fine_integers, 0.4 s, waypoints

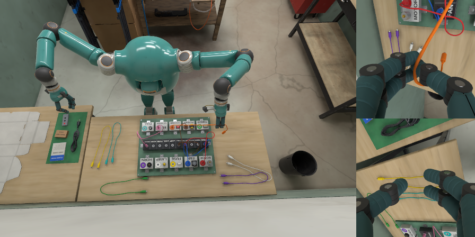R 311 -467 1056, 33 0 -94, -89 32 -32, 19, tips 0 -19 146, 12 18 147, -12 18 147. L 469 383 1124, 42 8 -90, -91 7 -42, 0, tips 0 3 146, 12 -3 147, -12 -2 147. Base. Camera 762 166 1951, -38 1 -93, 4 100 -1
31073,-46742,105556,-16685,23133,-2841,1930,0,-1871,14574,1151,1786,14697,-1151,1752,14657,46949,38334,112436,-18926,19887,-3340,0,0,267,14553,1151,-270,14678,-1152,-214,14679,0,0,0

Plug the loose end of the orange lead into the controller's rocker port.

31044,-46706,105558,-16691,23139,-2847,1948,0,-1864,14577,1151,1794,14711,-1152,1734,14656,46796,43789,108875,-18676,20898,-2392,0,0,-885,13923,1152,584,14199,-1151,707,14244,-5,4,0
